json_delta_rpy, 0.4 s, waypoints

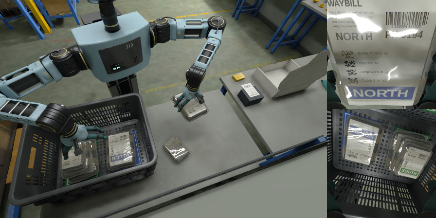R 372 -311 346, 0 0 -100, 0 -100 0, 112, tips 19 -80 123, 19 79 123, -19 79 123, -19 -79 122. L 384 231 256, 1 0 -100, -5 -100 0, 112, tips 18 75 125, 19 -77 124, -19 -77 124, -19 76 125. Base. Camera 722 -158 966, -45 29 -84, 52 85 2

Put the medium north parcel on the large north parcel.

{"right": {"position": {"x": -0.1, "y": 0.2, "z": 0.1}, "rotation": {"roll": 0.1, "pitch": 0.0, "yaw": 0.0}, "thumb": {"thumb_x": 0.0, "thumb_y": -0.2, "thumb_z": -0.1}, "index": {"index_x": 0.0, "index_y": 1.0, "index_z": -0.5}, "middle": {"middle_x": 0.0, "middle_y": 0.9, "middle_z": -0.3}, "ring": {"ring_x": 0.0, "ring_y": -0.1, "ring_z": 0.4}}, "left": {"position": {"x": -7.4, "y": -124.1, "z": 57.3}, "rotation": {"roll": -0.5, "pitch": 0.1, "yaw": -1.9}, "thumb": {"thumb_x": 0.0, "thumb_y": -23.5, "thumb_z": 7.9}, "index": {"index_x": 0.0, "index_y": 40.7, "index_z": 10.1}, "middle": {"middle_x": 0.0, "middle_y": 41.7, "middle_z": 9.9}, "ring": {"ring_x": 0.0, "ring_y": -33.0, "ring_z": 9.0}}, "base": {"forward": -0.1, "left": -0.2, "turn_left": 0.0}}
